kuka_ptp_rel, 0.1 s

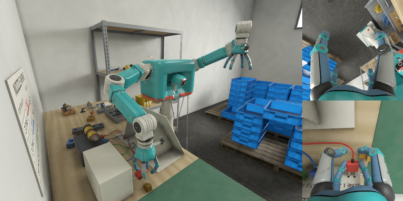R joints 54 72 -71 69 93 -69 50, 477 -542 48, 0 0 -100, 73 -68 0, 39, tips 0 -25 123, 25 0 123, 0 28 124, -28 0 124. L joints 108 44 -67 78 -70 108 -28, 467 130 433, 0 0 -100, 0 -100 0, 126, tips 0 73 123, 73 0 123, 0 -73 123, -73 0 123. Torso joints 533. Base. Camera 886 -806 510, -77 55 -30, 58 81 -1

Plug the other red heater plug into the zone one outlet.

R: PTP_REL {A1 -0.03, A2 0.00, A3 0.07, A4 -0.37, A5 0.11, A6 -0.08, A7 -0.64}
R: GRIP(24.4)
